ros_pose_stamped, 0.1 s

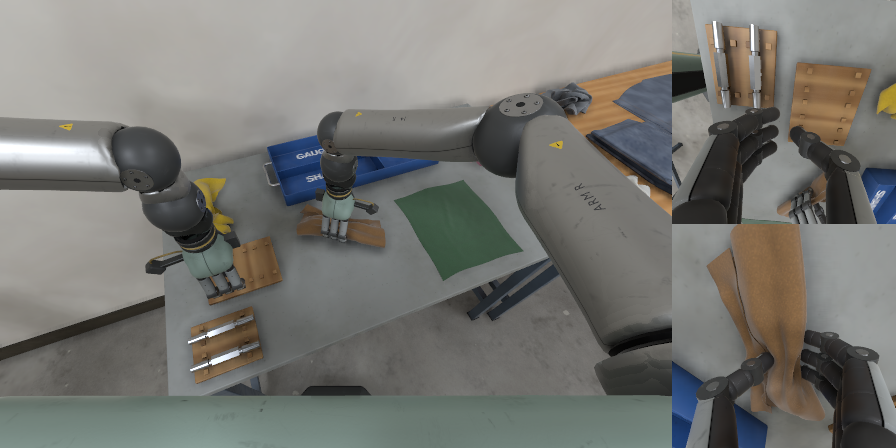R 576 -8 34, 2 -1 -100, -96 29 -3, 28, tips 0 -20 141, 23 29 146, 0 26 145, -23 24 145. L 378 223 131, -1 -1 -100, 93 36 -1, 12, tips 0 16 145, 23 -14 146, 0 -14 147, -23 -14 147. Base. Head 0 54. Camera 128 2 673, 58 0 -81, 0 -100 0
right_pose: {position: {x: 0.5756, y: -0.0082, z: 0.0337}, orientation: {x: -0.597, y: 0.802, z: -0.012, w: 0.006}}
right_gripper: {position: 0.0281}
right_thumb: {thumb_x: 0.0000, thumb_y: -0.0203, thumb_z: 0.1409}
right_index: {index_x: 0.0230, index_y: 0.0291, index_z: 0.1458}
right_middle: {middle_x: 0.0000, middle_y: 0.0255, middle_z: 0.1451}
right_ring: {ring_x: -0.0230, ring_y: 0.0240, ring_z: 0.1446}
left_pose: {position: {x: 0.3784, y: 0.2229, z: 0.1310}, orientation: {x: -0.565, y: -0.825, z: 0.006, w: 0.002}}
left_gripper: {position: 0.0122}
left_thumb: {thumb_x: 0.0000, thumb_y: 0.0159, thumb_z: 0.1450}
left_index: {index_x: 0.0230, index_y: -0.0139, index_z: 0.1464}
left_middle: {middle_x: 0.0000, middle_y: -0.0139, middle_z: 0.1467}
left_ring: {ring_x: -0.0230, ring_y: -0.0143, ring_z: 0.1466}
base: {forward: 0.0000, left: 0.0000, turn_left: 0.000}
head: {pan: -0.001, tilt: 0.949}

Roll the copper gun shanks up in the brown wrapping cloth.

right_pose: {position: {x: 0.5746, y: -0.0092, z: 0.0339}, orientation: {x: -0.598, y: 0.802, z: -0.010, w: 0.003}}
right_gripper: {position: 0.0000}
right_thumb: {thumb_x: 0.0000, thumb_y: 0.0027, thumb_z: 0.1319}
right_index: {index_x: 0.0230, index_y: 0.0101, index_z: 0.1418}
right_middle: {middle_x: 0.0000, middle_y: 0.0095, middle_z: 0.1421}
right_ring: {ring_x: -0.0230, ring_y: 0.0100, ring_z: 0.1416}
left_pose: {position: {x: 0.3787, y: 0.2230, z: 0.1304}, orientation: {x: -0.565, y: -0.825, z: 0.007, w: 0.003}}
left_gripper: {position: 0.0119}
left_index: {index_x: 0.0230, index_y: -0.0141, index_z: 0.1464}
left_middle: {middle_x: 0.0000, middle_y: -0.0140, middle_z: 0.1467}
left_ring: {ring_x: -0.0230, ring_y: -0.0143, ring_z: 0.1467}
base: {forward: 0.0002, left: 0.0000, turn_left: 0.000}
head: {pan: -0.003, tilt: 0.949}
